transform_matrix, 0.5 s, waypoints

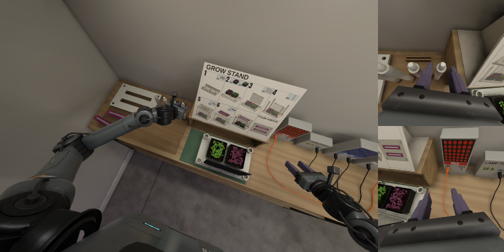R 437 -428 205, 66 24 -71, 34 -94 0, 50. L 556 183 183, 70 -12 -71, -17 -98 0, 40. Base. Head 20 69. Camera 213 19 854, 34 12 -93, 34 -94 0
right matrix: 0.664 0.342 0.664 0.437 0.242 -0.940 0.242 -0.428 0.707 0.000 -0.707 0.205; gripper: 0.050
left matrix: 0.696 -0.174 0.697 0.556 -0.124 -0.985 -0.122 0.183 0.708 -0.001 -0.707 0.183; gripper: 0.040
base: 0.000 0.000 0.000
head: 0.350 1.199

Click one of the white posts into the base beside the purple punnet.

left matrix: 0.701 -0.174 0.692 0.560 -0.121 -0.985 -0.125 0.183 0.703 0.004 -0.711 0.181; gripper: 0.000
